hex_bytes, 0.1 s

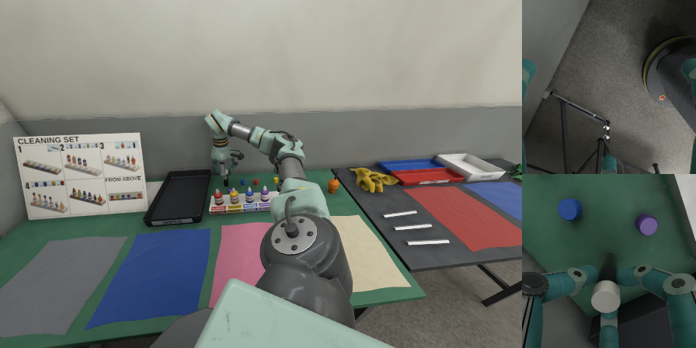R -158 457 630, 0 100 0, -82 0 -58, 21, tips 0 -21 144, 15 9 143, -16 9 143. L -585 281 -218, 0 100 0, 36 0 93, 142, tips 0 82 147, 71 -41 147, -71 -41 147. Base. Head -69 35. Camera 519, 0 58 81, 100 0 0

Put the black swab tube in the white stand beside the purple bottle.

7FE80380E800800800C0D8007C78178528308227BD82A822800800800800800800000800800800800800800800800800800800800800800
